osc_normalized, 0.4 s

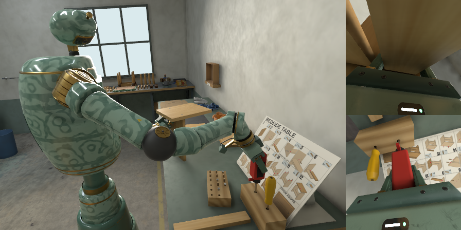R 611 -418 1011, 48 -13 -87, 26 97 0, 42. L 494 149 1069, 87 13 47, -15 99 0, 76. Base. Camera 116 -896 1443, 31 89 -32, 93 -35 -7

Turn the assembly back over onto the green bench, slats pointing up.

[0.000, -0.001, -0.121, 0.000, 0.000, 0.000, 0.43, 0.000, 0.000, 0.000, 0.000, 0.000, 0.000, -0.19, 0.000, 0.000, 0.000]
